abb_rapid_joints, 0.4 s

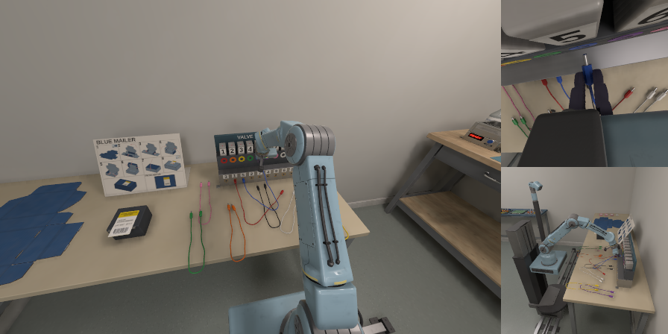R joints 8 41 13 81 -25 37 2, 737 -2 154, 45 0 -89, 0 -100 0, 11. Torso joints 470. Base. Camera 25 170 671, 78 -14 -61, -17 -99 0
MoveAbsJ [7.7,41.4,12.6,81.1,-24.8,37.0,1.6], vmax, fine, tool0;
g_MoveTo 11.4;
Set_torso [470.5];
Set_base [0.0,0.0,0.0];

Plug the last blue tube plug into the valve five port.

MoveAbsJ [7.4,43.0,12.6,78.3,-25.1,38.4,0.9], vmax, fine, tool0;
g_MoveTo 0.0;
Set_base [0.0,-0.1,0.0];
